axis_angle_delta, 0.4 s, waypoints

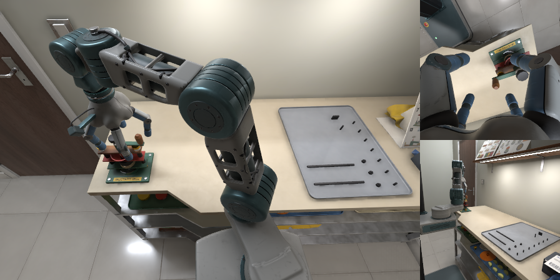R 397 390 276, 0 0 -100, 94 33 0, 110, tips 0 -64 157, 64 0 157, 0 64 158, -64 0 158. Base. Head -3 52. Camera 16 160 733, 62 -3 -78, -5 -100 0

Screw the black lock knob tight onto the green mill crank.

position: -1.8 -2.1 1.4; rotation: 0.00 0.00 1.00 23.6; gripper: 11.0; thumb: 0.0 0.0 0.0; index: 0.1 0.0 0.1; middle: 0.0 0.0 0.0; ring: 0.0 0.0 0.0
base: 0.0 0.0 0.0
head: 0.1 0.0
